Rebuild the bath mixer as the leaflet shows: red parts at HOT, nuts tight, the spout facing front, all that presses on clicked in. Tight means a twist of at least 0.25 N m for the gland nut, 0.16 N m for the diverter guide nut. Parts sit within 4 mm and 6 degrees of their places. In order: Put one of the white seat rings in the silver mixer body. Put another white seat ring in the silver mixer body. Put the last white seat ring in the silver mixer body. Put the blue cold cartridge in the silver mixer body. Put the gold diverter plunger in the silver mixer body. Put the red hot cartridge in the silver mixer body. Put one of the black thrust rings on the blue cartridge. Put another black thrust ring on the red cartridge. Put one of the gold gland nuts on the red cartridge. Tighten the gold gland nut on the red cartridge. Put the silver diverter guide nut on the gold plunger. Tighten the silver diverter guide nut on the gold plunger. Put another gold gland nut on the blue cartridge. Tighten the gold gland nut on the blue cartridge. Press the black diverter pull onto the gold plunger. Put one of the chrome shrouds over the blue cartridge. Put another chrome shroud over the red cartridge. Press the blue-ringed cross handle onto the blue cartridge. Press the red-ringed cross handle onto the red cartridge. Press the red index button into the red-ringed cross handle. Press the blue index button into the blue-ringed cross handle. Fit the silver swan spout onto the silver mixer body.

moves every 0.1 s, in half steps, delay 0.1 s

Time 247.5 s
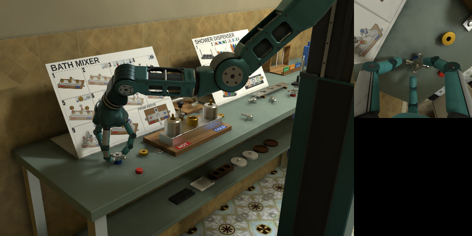C522 R455619480500600500579500438053t500464652i529517652m470517652e535555474

hold
Ri506503502
hold
Rt500503500i498499500m502499500
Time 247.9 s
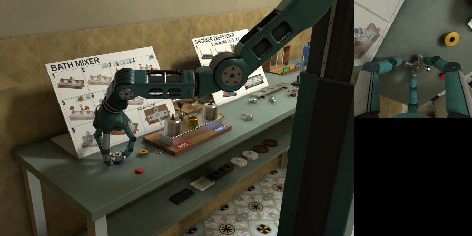C522 R455620480500600500579500438058t500463652i532519653m468519652e535555474

Rt500505500i495497500m504498500
Rt500505500
Rt500505500i496497500m504498500
Rt500505500i495497500m504498500
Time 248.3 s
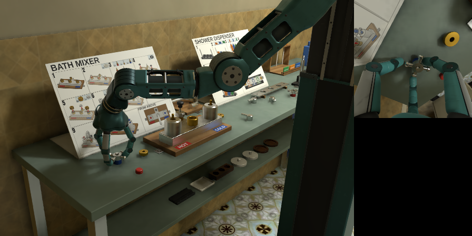C522 R455620480500600500579500438047t500468652i528516653m472516652e535555474

Rt500505500m504498500
Rt500505500i498499500m504498500
Rt500502499i496498498m503498499
Rt500507497i489494495m509495496
Rt500509496i486492494m512493495
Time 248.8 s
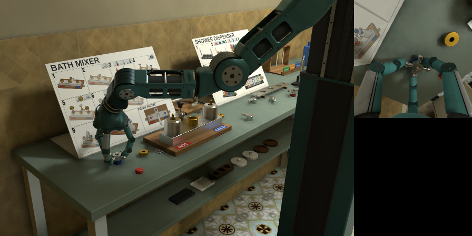C522 R455620480500600500579500438042t500472653i526515653m474515652e535555474

R500498500t500510496i486492494m513493495
R500482500t500511496i485491494m514492494
R503462504t500512496i483490493m516491494
R512440520500504500500
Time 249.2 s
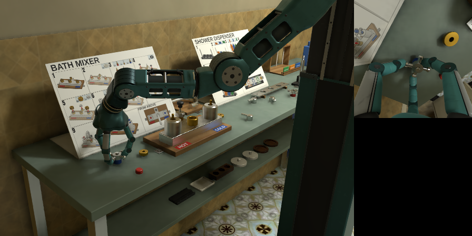C522 R455618480500600500579500438040t500473652i525514652m475515652e535556474

R525428542500508500500
R539432562500510500500
R549446574500512500500
R559458580500512498500
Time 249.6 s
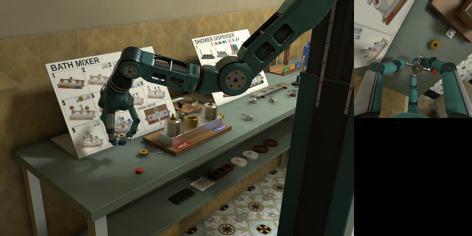C522 R461605489499600500575501434040t500473652i525514652m475515652e541561479

R563464581500512498500
R567468578500512500500
R571470578500512500500
R574472575502512498500
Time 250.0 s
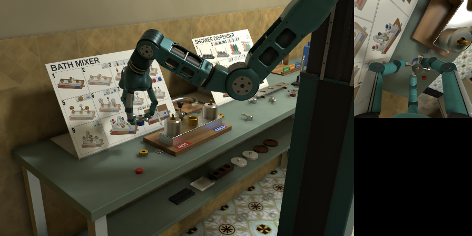C522 R475597506499600500569501427040t500473652i525514652m475515652e549566486

R575472571502510498500
R577474568500510498500
R581474567500510500500
R582474565500510500500
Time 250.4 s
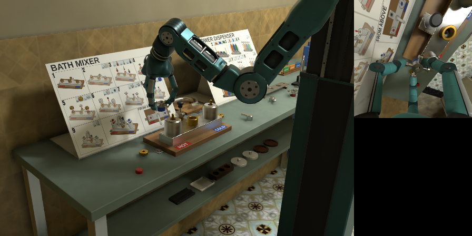C522 R491591521499600500563500422040t500473652i525514652m475515652e557570492

R586474560502510498500
R589474556502510498500
R590476553500512498500i483491493m516492493
R591480549500510498500
